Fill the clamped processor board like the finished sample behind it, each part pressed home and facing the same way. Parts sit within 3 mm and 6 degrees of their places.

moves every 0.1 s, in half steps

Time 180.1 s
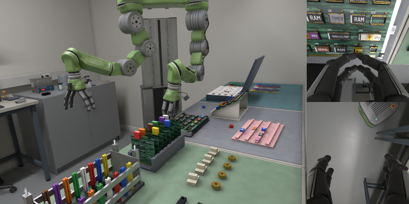C514 R401568516500600500592500462126t518426647i518574647m482574647r482426647e460525560 L516588519483598509445498416000t518505646i518492646m482493648r482506648e562542579

L507536507507500501500
hold
L507532507t500501501i500499501
L508516506t501498499i500504499m500508497r500492497
L517496503t501496498i500506497m500510495r500490495
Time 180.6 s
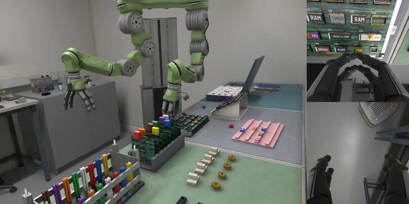C514 R401568516500600500592500462126t518426647i518574647m482574647r482426647e460525560 L516588519484598509445499416000t518505646i518492646m482493648r482506647e562542579

L549478490506496503500t501500499i500501499m500504497r500496497
L583464473501490501500t500509501i500493501m500494499r500507499
L609474462500478500500t500514501i500488501m500487500r500514500
L619490457500466497500t500513501m500487500
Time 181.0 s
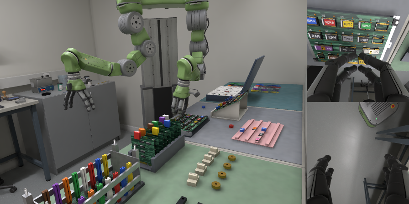C514 R401568515500600500592500462126t518426647i518574647m482574647r482426647e460525560 L531583514482598510452500412009t519513647i518487646m482489646r482511646e565540580

L623498453500454494500
L622500449499446493500r500504500
L623500448499442493500
L626500448499440493500i500499500
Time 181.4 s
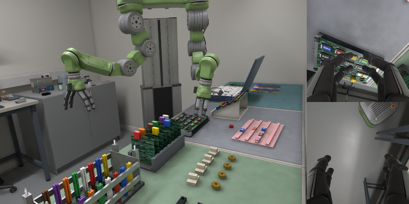C514 R401568515500600500592500462126t518426647i518574647m482574647r482426647e460525560 L556583504483598503486501401023t519520647i518481646m482480646r482519647e568540576

L627500449499438496500
L627500449497438497500
L629498450497438497500
L630498449497440497500
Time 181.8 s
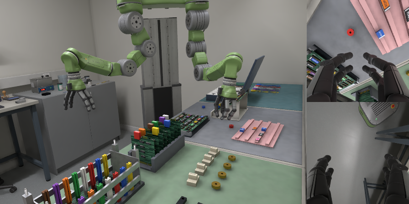C514 R401568515500600500592500462126t518426647i518574647m482574647r482426647e460525560 L582583493484599495530500405024t519520647i518480646m482480646r482520647e574540568

L631498450497440500500
L629498450496440501500
L622506455497444503500
L610516460497452503500
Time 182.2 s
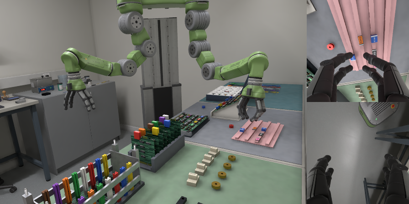C514 R401568515500600500592500462126t518426647i518574647m482574647r482426647e460525560 L609584482486598488566501425024t519520647i518480646m482480647r482520647e584537558

L578526473496464501500
L541530487497478500500
L514522497497488500500
hold
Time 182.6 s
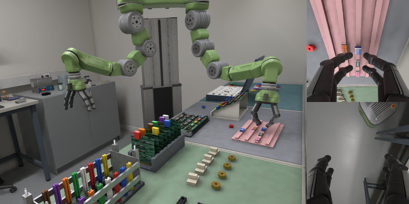C514 R401568515500600500592500462126t518426647i518574647m482574647r482426647e460525560 L620590478486598484579501438024t519520647i518480646m482480646r482520647e589536554

hold
hold
hold
hold
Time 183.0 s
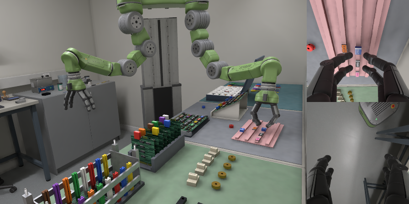C514 R401568515500600500592500462126t518426647i518574647m482574647r482426647e460525560 L620590478487598484579500439024t519520647i518480646m482480646r482520647e589536555

hold
hold
hold
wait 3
L500512503
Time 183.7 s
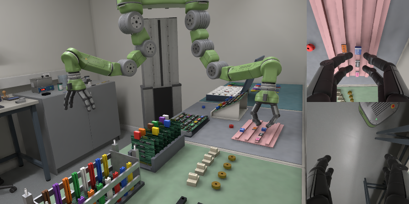C514 R401568515500600500592500462126t518426647i518574647m482574647r482426647e460525560 L620590478487598483579500439024t519520647i518480646m482480646r482520647e589536555

L499524501501502499500
L499526501
L500520500499500499500
L500514503
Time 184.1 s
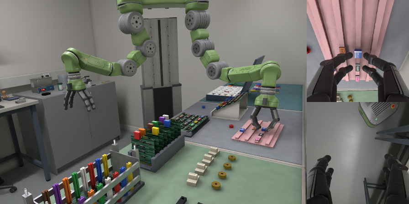C514 R401568515500600500592500462126t518426647i518574647m482574647r482426647e460525560 L620594478487598484578500438024t519520647i518480646m482480646r482520647e589536554

L500508503t500497500i500502500m500503500r500497500
L500502503t500495500i500505500m500505500r500495500
L500500503t500495500r500495500
Lt500499500i500502500m500501500r500499500
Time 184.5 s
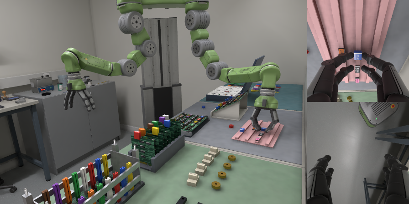C514 R401568515500600500592500462126t518426647i518574647m482574647r482426647e460525560 L620596478487598484579500438017t519516647i518483647m482484647r482516647e588537555

Lt500496498i500505498m500505498r500494498
Lt500494498i500508497m500508497r500491497
L499496501t500494498r500492497
L499478501
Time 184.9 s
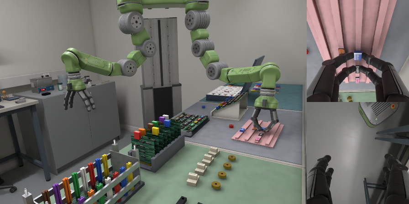C514 R401568515500600500592500462126t518426647i518574647m482574647r482426647e460525560 L620596478487598484579500438014t519514646i518484646m482490644r482509644e588537555

L493456504t500495498i500508497r500498499
L462444510
L424446520m500501500
L393464526
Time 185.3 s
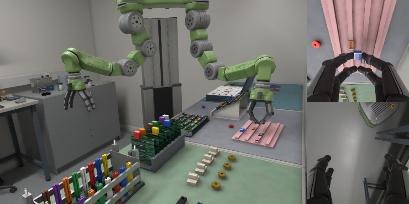C514 R401568515500600500592500462126t518426647i518574647m482574647r482426647e460525560 L612586480488598483579499438014t519514646i518485646m482492644r482507644e584538558

L374484530501498501500
L367498531
L367502531501496501500
L370502531
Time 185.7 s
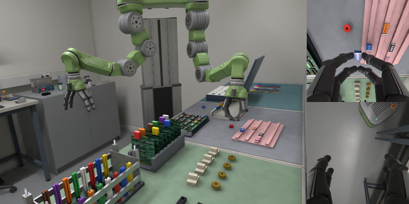C514 R401568515500600500592500462126t518426647i518574647m482574647r482426647e460525560 L585584486489598483580499440014t519514646i518485646m482492644r482507644e573542568

L371500533500498503500
L369500533500498503500
L370500531
L367502531501496501500
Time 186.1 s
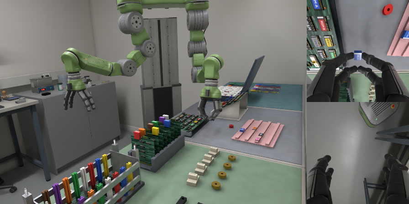C514 R401568515500600500592500462126t518426647i518574647m482574647r482426647e460525560 L558584492489598483581499441014t519514646i518485646m482492644r482507644e567544576

L369500533
L370500531500498503500
L370500531500498503500
L374502530500498503500
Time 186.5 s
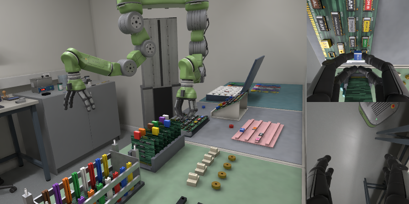C514 R401568515500600500592500462126t518426647i518574647m482574647r482426647e460525560 L530584498489598483582499443014t519514646i518485646m482492644r482507644e563545577

L384506528500498503500
L417514521
L448520513
L479516507
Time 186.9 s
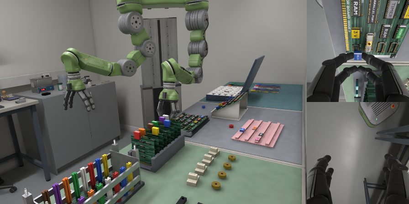C514 R401568515500600500592500462126t518426647i518574647m482574647r482426647e460525560 L512587502489598483583499444014t519514646i518485646m482492644r482507644e559545576

L494504503
hold
hold
hold
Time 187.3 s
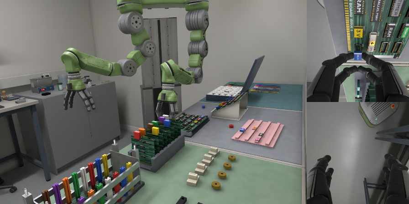C514 R401568515500600500592500462126t518426647i518574647m482574647r482426647e460525560 L511587502488598483583500444014t519514646i518485646m482492644r482507644e559545576

hold
hold
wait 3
L504502507500498500500
L509508511
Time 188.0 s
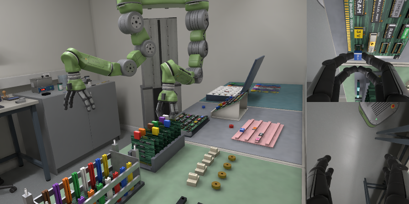C514 R401568515500600500592500462126t518426647i518574647m482574647r482426647e460525560 L511588502488598483583500444014t519514646i518485646m482492644r482507644e559545576

L508510511
L506510508
L503510506
L501510504
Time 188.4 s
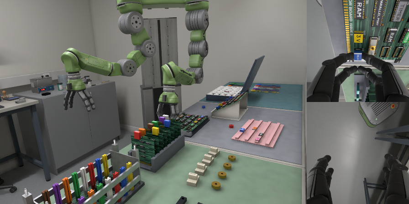C514 R401568515500600500592500462126t518426647i518574647m482574647r482426647e460525560 L512590504489598483583500445014t519514646i518485646m482492644r482507644e560545578

L500508503
L501506501t500496499i500506499
Lt500499500i500502500
L503502503t500501500i500499500m500499500r500501500
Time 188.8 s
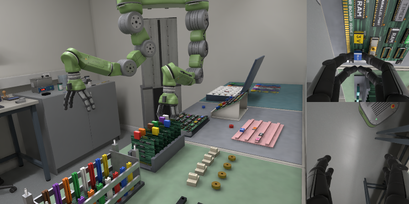C514 R401568515500600500592500462126t518426647i518574647m482574647r482426647e460525560 L512591504489598483583500445014t519515646i518484646m482492644r482507644e560546578

Lt500501500i500499500m500498500r500502500
Lt500502499i500498499m500497500r500503500
L501500501t500502499i500497499m500497500r500503500
Lt500503500i500497500m500497500r500503500
